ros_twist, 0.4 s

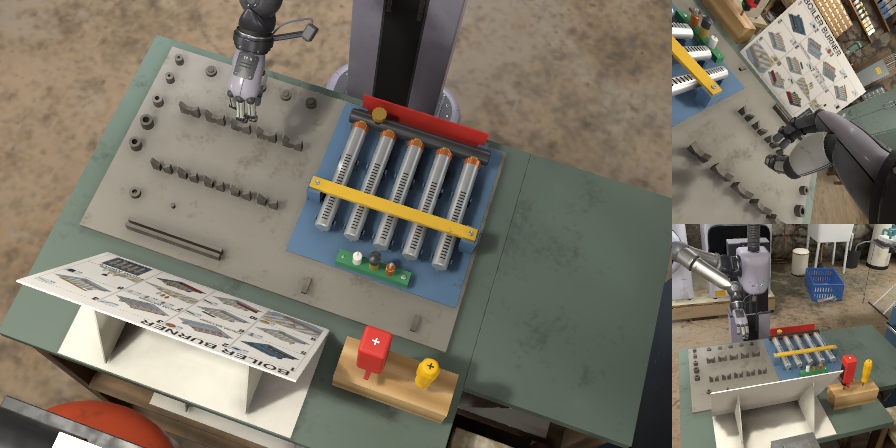R 479 -141 154, 3 1 -100, 100 1 3, 18, tips 13 24 104, 20 55 106, 6 55 106, -9 34 55. Base. Camera 1118 200 1344, -37 -11 -92, -33 94 3

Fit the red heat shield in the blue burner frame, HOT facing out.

twist: {linear: {x: 0.029, y: -0.092, z: 0.008}, angular: {x: 0.00, y: 0.04, z: -0.02}}
gripper: {position: 0.019}
thumb: {thumb_x: 0.000, thumb_y: 0.000, thumb_z: 0.000}
index: {index_x: 0.000, index_y: 0.000, index_z: 0.000}
middle: {middle_x: 0.000, middle_y: 0.000, middle_z: 0.000}
ring: {ring_x: 0.000, ring_y: 0.000, ring_z: 0.000}
cmd_vel: {linear: {x: 0.000, y: 0.000}, angular: {z: 0.000}}
